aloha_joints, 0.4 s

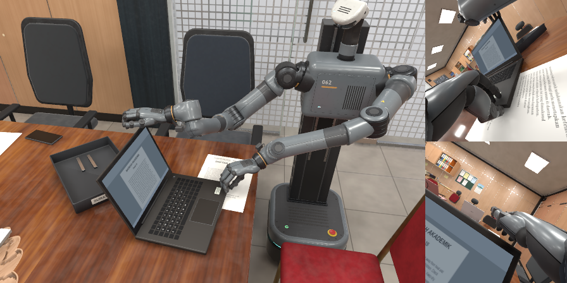R joints 9 45 25 91 -26 -74 64, 464 -750 216, 18 -61 -77, 5 -78 63, 0, tips 67 95 79, 27 81 105, 6 85 111, -16 79 105. L joints 87 -9 -84 51 -136 21 -133, 472 -405 25, 22 -37 -90, -44 79 -43, 15, tips 16 -30 124, 25 -63 125, 6 -61 124, -14 -64 121. Torso joints 546. Camera 1390 -298 874, -81 -14 -57, -17 98 0
[1.511, -0.156, -1.458, 0.886, -2.367, 0.369, -2.320, 0.16, 0.016, -0.030, 0.124, 0.025, -0.063, 0.125, 0.006, -0.061, 0.124, -0.014, -0.064, 0.121, 0.158, 0.780, 0.429, 1.586, -0.446, -1.290, 1.110, 0.00, 0.067, 0.095, 0.079, 0.027, 0.081, 0.105, 0.006, 0.085, 0.111, -0.016, 0.079, 0.105, 0.546]

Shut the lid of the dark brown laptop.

[1.511, -0.169, -1.474, 0.859, -2.330, 0.354, -2.345, 0.20, 0.017, -0.030, 0.124, 0.025, -0.063, 0.125, 0.006, -0.069, 0.128, -0.014, -0.064, 0.121, 0.138, 0.714, 0.365, 1.667, -0.514, -1.371, 1.153, 0.00, 0.067, 0.095, 0.079, 0.028, 0.081, 0.104, 0.006, 0.085, 0.111, -0.015, 0.079, 0.106, 0.545]
